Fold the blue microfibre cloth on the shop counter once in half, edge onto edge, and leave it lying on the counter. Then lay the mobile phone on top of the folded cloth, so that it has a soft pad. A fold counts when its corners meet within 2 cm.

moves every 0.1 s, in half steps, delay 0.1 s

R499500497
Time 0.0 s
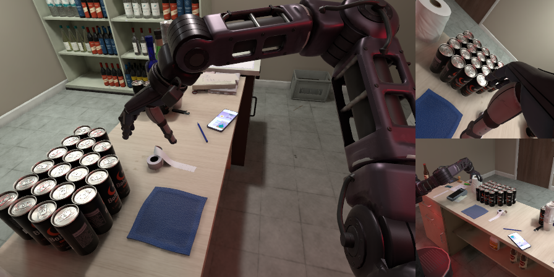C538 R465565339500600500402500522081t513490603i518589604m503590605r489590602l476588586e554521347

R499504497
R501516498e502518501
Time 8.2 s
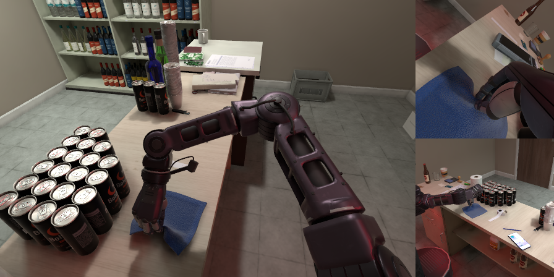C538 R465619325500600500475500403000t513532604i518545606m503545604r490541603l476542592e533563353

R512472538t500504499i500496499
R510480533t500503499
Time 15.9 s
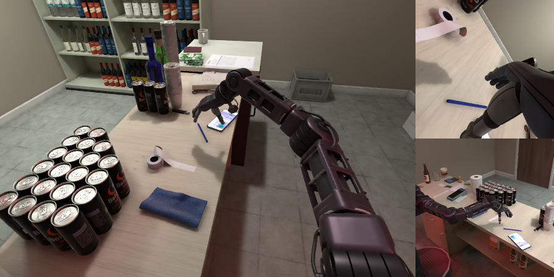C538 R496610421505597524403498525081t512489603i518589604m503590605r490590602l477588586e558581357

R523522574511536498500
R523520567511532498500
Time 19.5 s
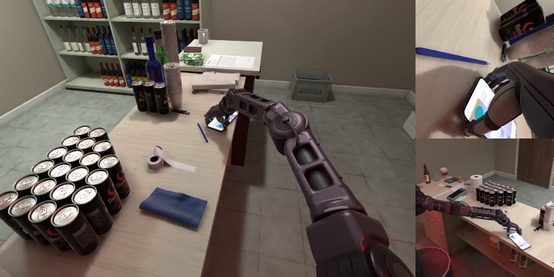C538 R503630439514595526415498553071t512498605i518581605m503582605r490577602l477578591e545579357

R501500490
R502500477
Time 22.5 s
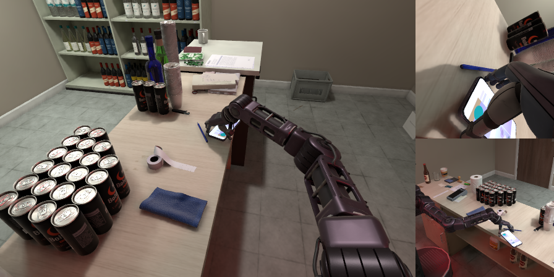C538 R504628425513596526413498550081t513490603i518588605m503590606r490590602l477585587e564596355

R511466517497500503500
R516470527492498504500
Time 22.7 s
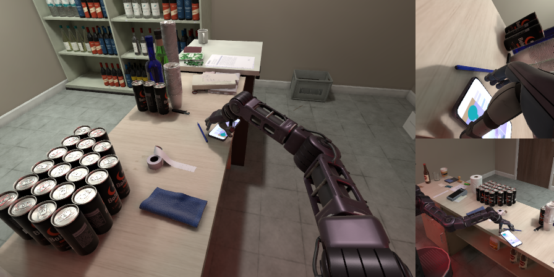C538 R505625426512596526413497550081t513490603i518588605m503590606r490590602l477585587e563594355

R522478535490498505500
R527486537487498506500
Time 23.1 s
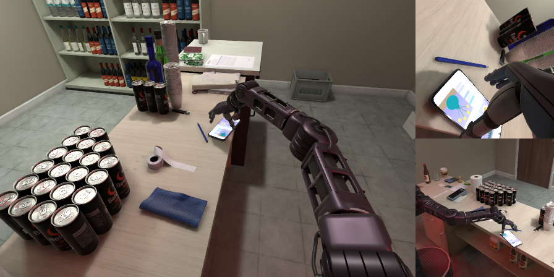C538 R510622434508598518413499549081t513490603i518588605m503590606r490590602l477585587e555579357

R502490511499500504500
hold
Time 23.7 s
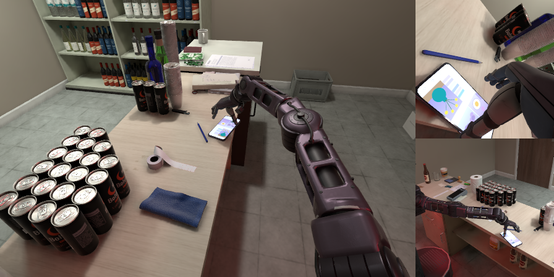C538 R511620437507598517413498549081t513490603i518588605m503590606r490590602l477585587e550577357

R501534496
R499534496
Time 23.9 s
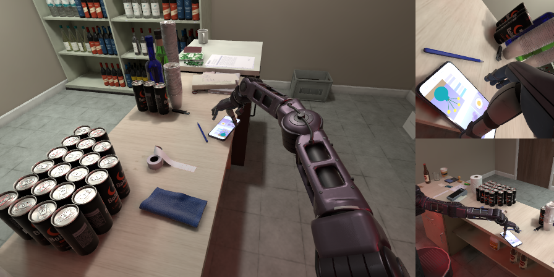C538 R511624437507598517413498550081t513490603i518588605m503590606r490590602l477585587e550578357

R499530496
R499522496
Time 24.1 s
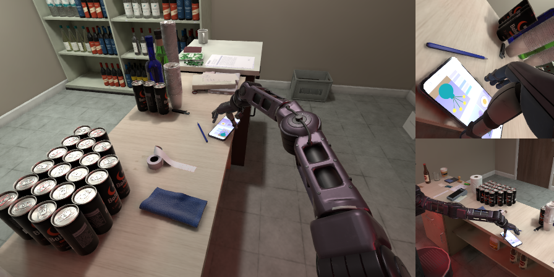C538 R511627437507598516413498550081t513490603i518588605m503590606r490590602l477585587e550579357

R502510494
R502502494
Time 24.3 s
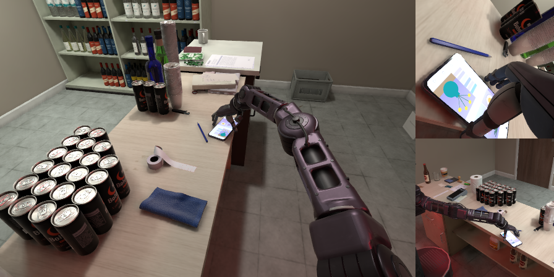C538 R511629437507598517413498550081t513490603i518588605m503590606r490590602l477585587e550580357

hold
hold
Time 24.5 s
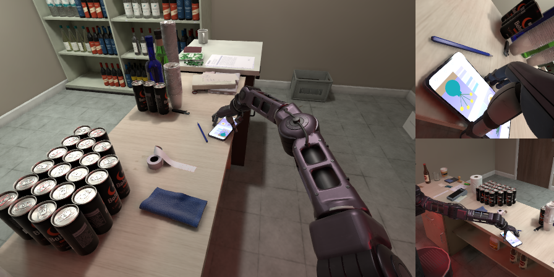C538 R511630437507598516413498550081t513490603i518588605m503590606r490590602l477585587e550580357

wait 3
R498498495
hold
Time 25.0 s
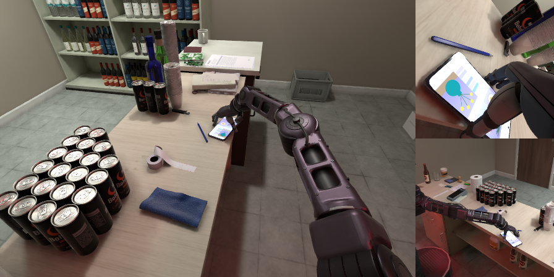C538 R511630437507598517413498550081t513490603i518588605m503590606r490590602l477585587e550580357

hold
hold
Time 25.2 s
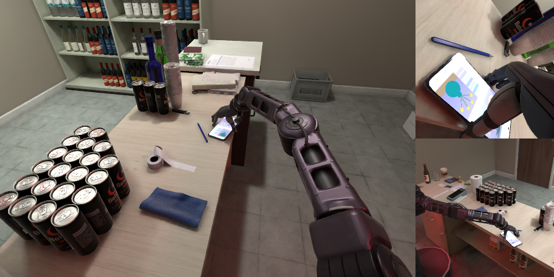C538 R510630437507598517413498550081t513490603i518588605m503590606r490590602l477585587e550580357

Rt500509502i500489501m500488500r500488500l499495503
Rt500509502
Rt500507501i500493500m500489500r500490499l500495502
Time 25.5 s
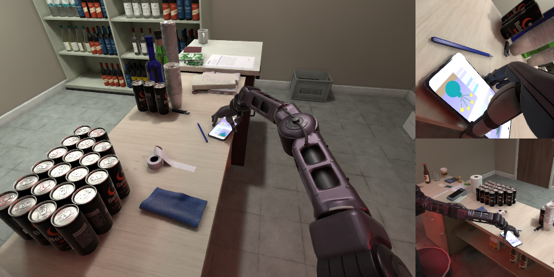C538 R510630437507598517413498550081t513491604i518585605m503587606r490587603l477584588e550580357

Rt500501500i500501500m500501500l500497501
Rt500512502i500497501m500499500
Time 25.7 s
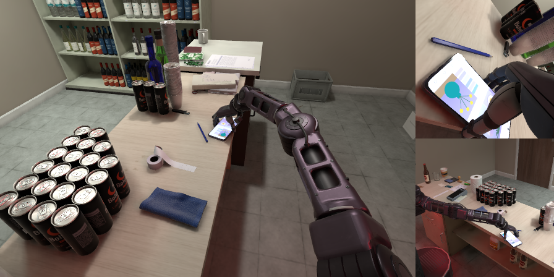C538 R510630437507598517413498550073t513495604i518580605m503580606r490578602l477579590e550580357

Rt500523502i499491502m500496500
R499498496t501530501i499485502m500492500
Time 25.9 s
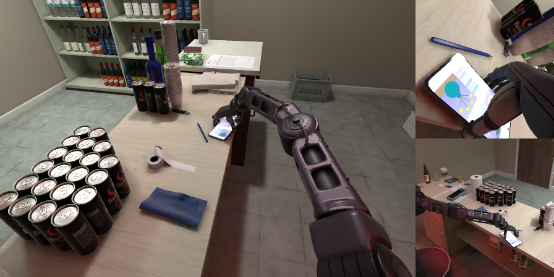C538 R511630437507598517413497550072t513496605i518581606m503581606r490577602l477575592e550580357

Ri500484501r500499501
Rt501527500i500484501m500491500
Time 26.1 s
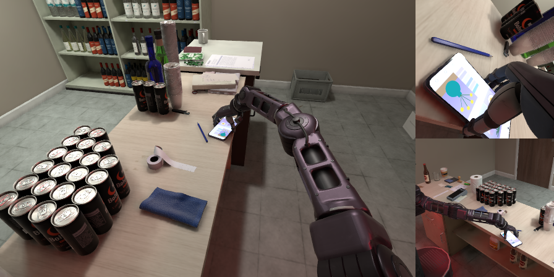C538 R511630437507598517413498550071t513498605i517581606m503582606r490577602l477575592e550580357

hold
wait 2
R499492496
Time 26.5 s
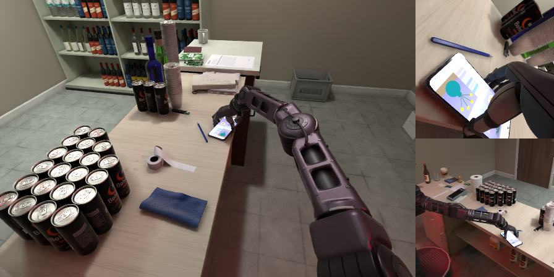C538 R510630437507598517413498550070t513498605i518581606m503582606r490577602l477575592e550580357

R499480496
R500466494
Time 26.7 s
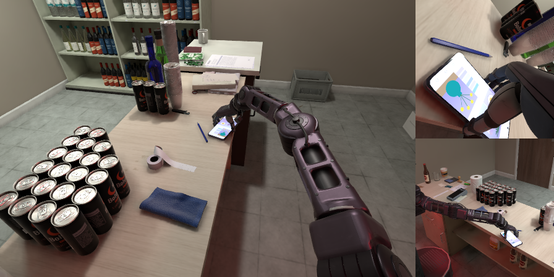C538 R510629437507598516413498550070t513499605i518581606m503582606r490577602l477575591e550580357

R499454491
R498448487
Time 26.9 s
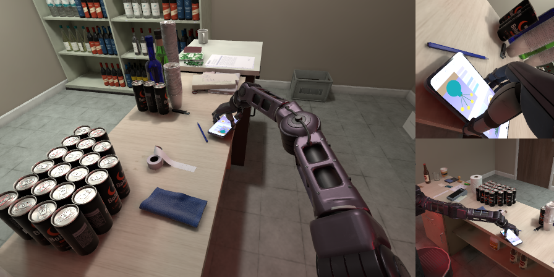C538 R510624436507598516413498550070t513499605i518581606m503582606r490577603l477576591e551578357

R494446481
R495452479
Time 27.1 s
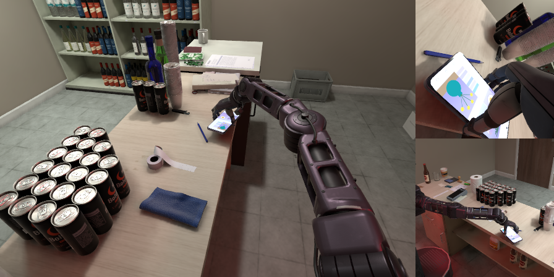C538 R510618435507598517413498550070t513499605i518581606m503582606r490577603l477576591e553577357

R496462482
R496476488
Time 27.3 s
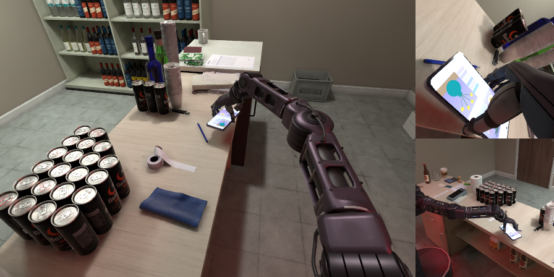C538 R509615434507598517413498550070t513499605i518581606m503582606r490577603l477576591e555577357

hold
R498496493
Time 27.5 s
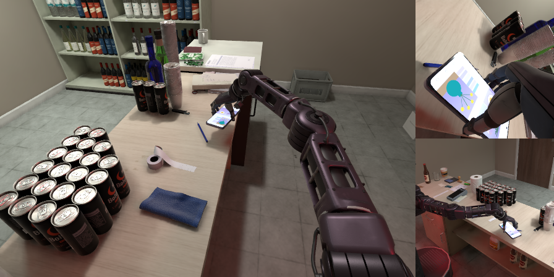C538 R509614433507598517413498550070t513499605i518581606m503582606r490577603l477576591e556577357

hold
hold
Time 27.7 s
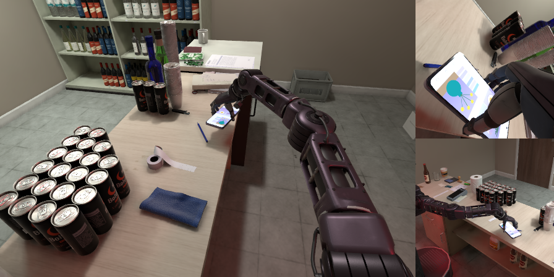C538 R509613433507598517413498550070t513499605i518581606m503582606r490577603l477576591e556577357

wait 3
R501498496
hold
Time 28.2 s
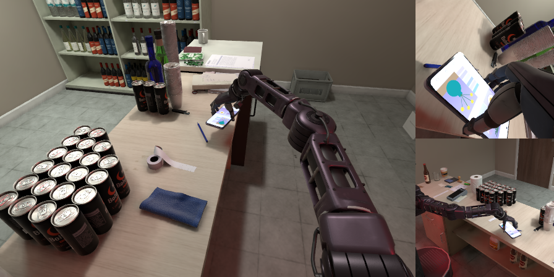C538 R509614433507598516413498550070t513499605i518581606m503582606r490577603l477577591e556577357

hold
hold
R497496484500494500500
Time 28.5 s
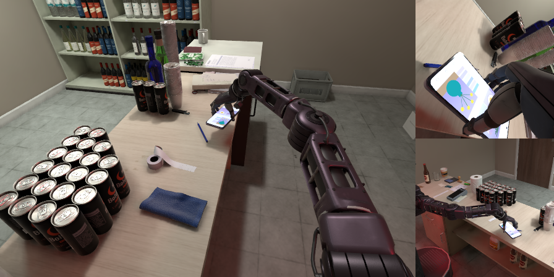C538 R509614433507598516413498550070t513499605i518581606m503582606r490577603l477577591e556577357

R491494471500488500500
R483490456500478500500
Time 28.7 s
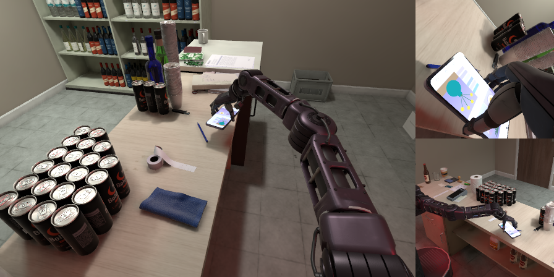C538 R508613431506598517411498546070t513499605i518581606m503582606r490577603l477577591e557580357

R477488443500470500500
R474486434502466501500
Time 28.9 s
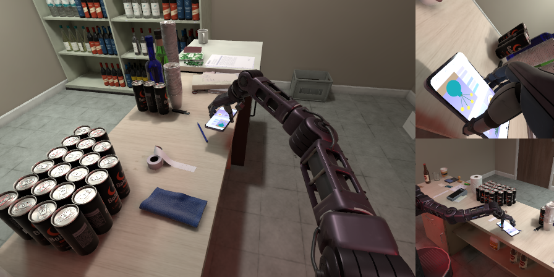C538 R506613427505598517408498539070t513499605i518581606m503582606r490577603l477577591e558583357

R472486429502462501500e512540496
R472486427501462498500e517518493
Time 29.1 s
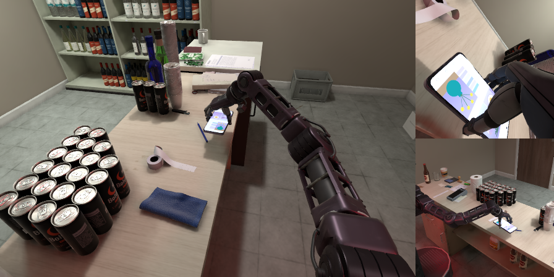C538 R504611420502598518404497527070t513499605i518581606m503582606r490577603l477577591e559590356

R472488427501460498500e514508496
R471490426500460500500t500525500e514504496
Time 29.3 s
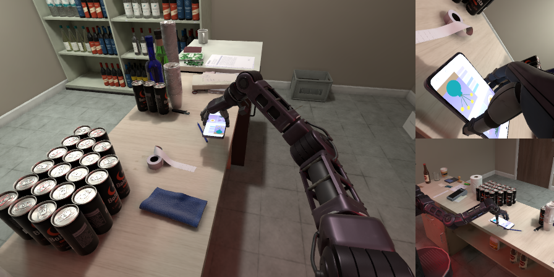C538 R500610411500598519401498510070t513499605i518581606m503582606r490577603l477577591e562593356

R471492426498460499500e516492497
R470494428498460499500e511486500
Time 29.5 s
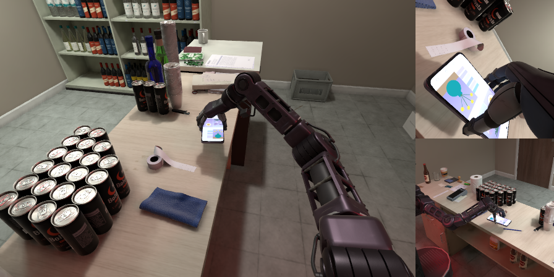C538 R498609406497598519400498499070t513499605i518581606m503582606r490577603l477577591e562593355

R468496427500460500500e511484500
R468496427500460500500e507490498
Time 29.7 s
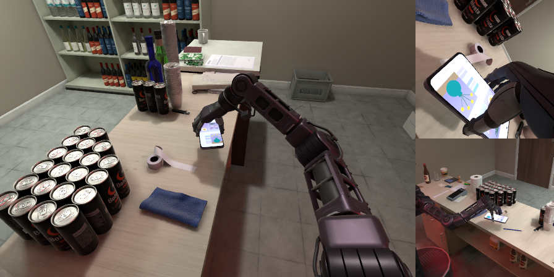C538 R494609397494598519402498482070t513499605i518581606m503582606r490577603l477577591e564592355

R470498428498460499500e503492499
R470500428498460499500e497490501
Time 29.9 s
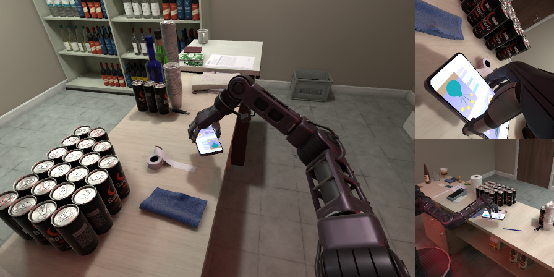C538 R491608389492598518405498468070t513499605i518581606m503582606r490577603l477577591e565591355

R468504427500460500500
R468504427499460502500
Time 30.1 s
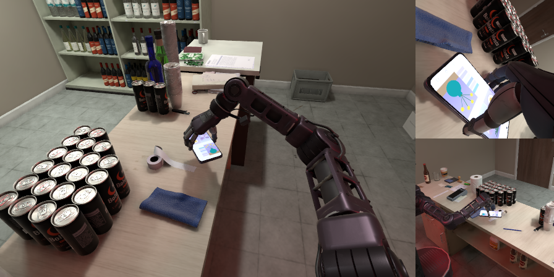C538 R488609382490598517411499454070t513499605i518581606m503582606r490577603l477577591e564590355

R469506430499462502500
R469508430498462499500
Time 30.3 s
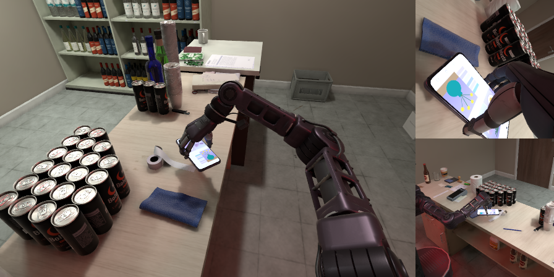C538 R485610375487598516418498442070t513499605i518581606m503582606r490577603l477577591e563589356

R470508428498460499500
R470510428500460500500
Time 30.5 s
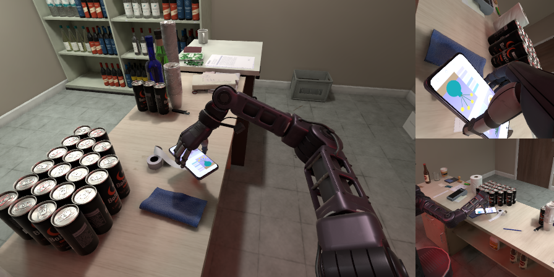C538 R482611367485598513427498431070t513499605i518581606m503582606r490577603l477577591e562587356

R471512431499462502500
R471512431499462502500
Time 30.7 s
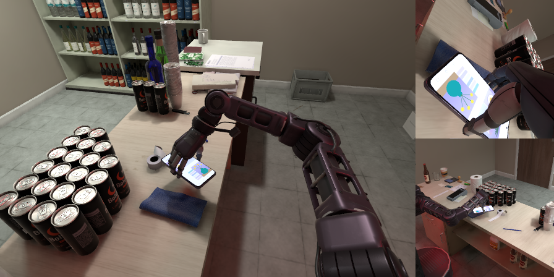C538 R479612360483598511438498422070t513499605i518581606m503582606r490577603l477577591e560585356

R470512433500462500500
R472514435500464500500
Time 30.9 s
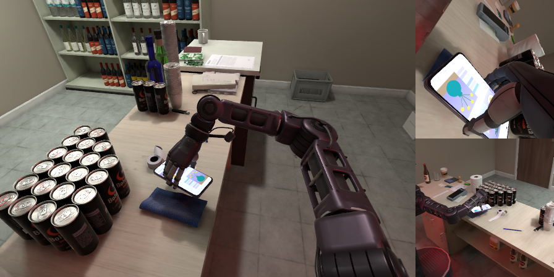C538 R476613355482598509446498416070t513499605i518581606m503582606r490577603l477577591e558583357

R475512443499468502500
R483508458499476502500
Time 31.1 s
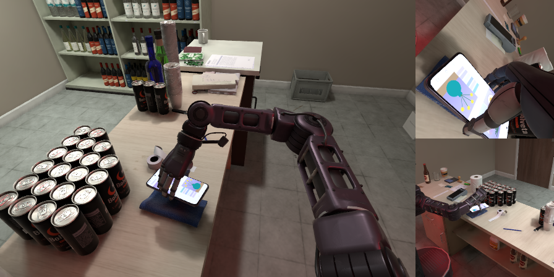C538 R473615347480598506460498408070t513499605i518581606m503582606r490577603l477577591e553578357

R490504473500486500500
R496502486500494500500
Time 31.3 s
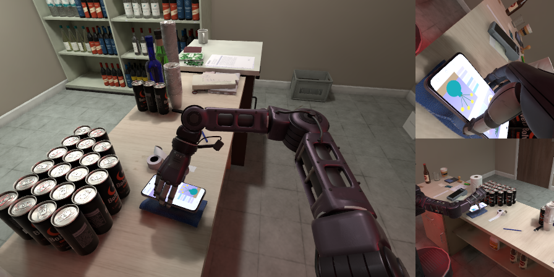C538 R472616344480598505466498406070t513499605i518581606m503582606r490577603l477577591e551576357

R498498493
hold
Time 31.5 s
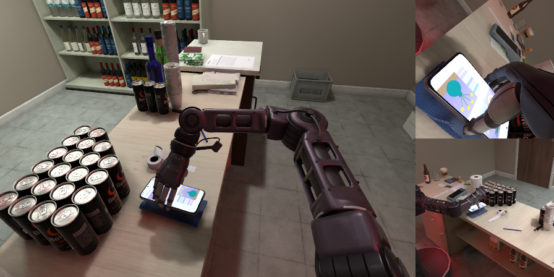C538 R472616343480598505466498406070t513499605i518581606m503582606r490577603l477577591e551576357

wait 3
R500498500
R499498502
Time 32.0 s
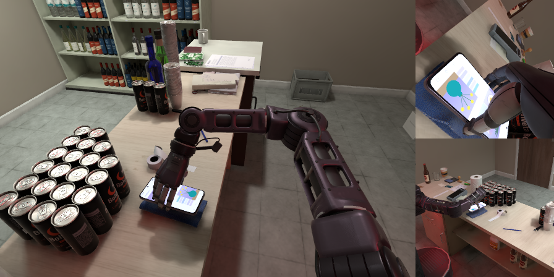C538 R472616343480598505466498406070t513499605i518581606m503582606r490577603l477577591e551576357

hold
hold
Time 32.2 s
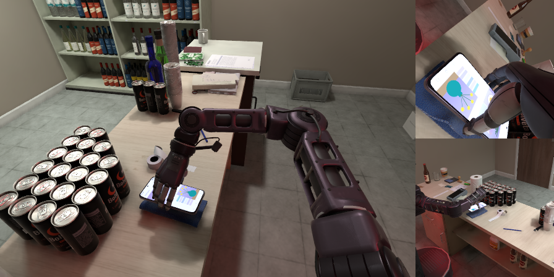C538 R471616344480598505466498406070t513499605i518581606m503582606r490577603l477577591e551576357

hold
R501512498
R501528498500498500500
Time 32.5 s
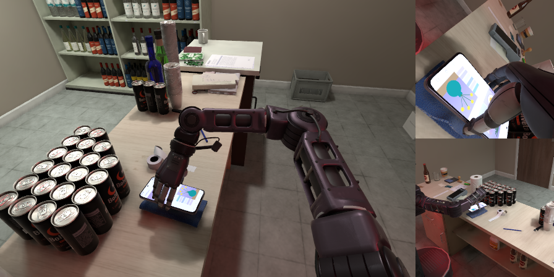C538 R471617344480598505466498406070t513499605i518581606m503582606r490577603l477577591e551576357

R501540498
R501540498
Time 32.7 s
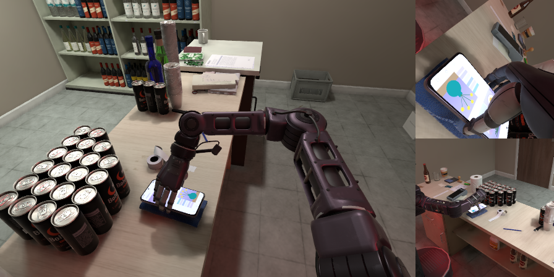C538 R471620344480598505467498406070t513499605i518581606m503582606r490577603l477577591e551576357

R501532496
R501522498
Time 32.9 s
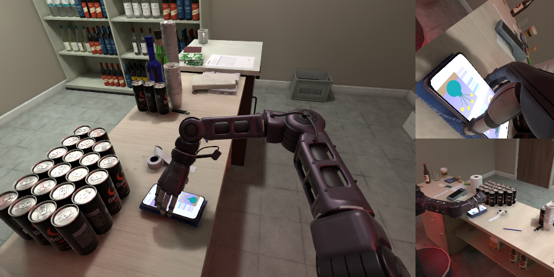C538 R471625343480598505467498406070t513499605i518581606m503582606r490577603l477577591e550577357

R501512498t501528500i499486501m500492500
hold
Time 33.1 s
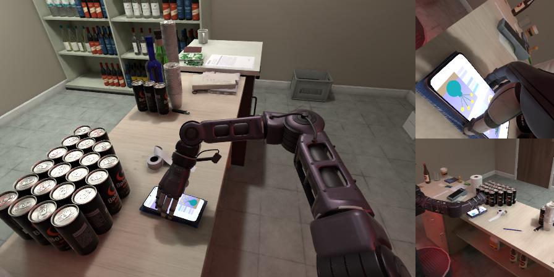C538 R471627344480598505467498406070t513499605i518581606m503582606r490577603l477577591e550577357

hold
R501500498t501527500
Rt500518501i500490502m500495500r500503500l500504499
Rt500502501i500500501m500502500r500508500l500508496
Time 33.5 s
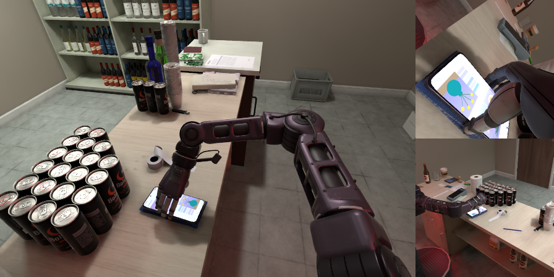C538 R471627344480598505467498406070t513499605i517582606m503582606r490577603l477577591e550578357

Rt500492499i500504500m500507500r500510500l500509496
Rt500490497i500506498m500507499r500508499l500508496
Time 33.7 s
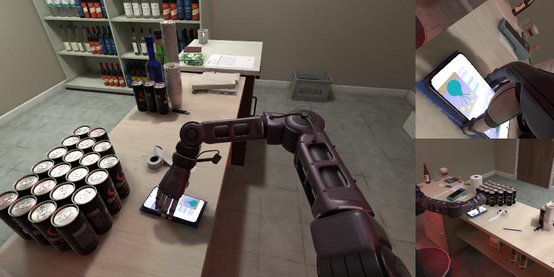C538 R472627344480598505467498406074t512498605i517584606m503584606r489582603l477582589e550578357

Rt500490497i500506498r500506499l500504498
Rt500495499i500504499m500502500
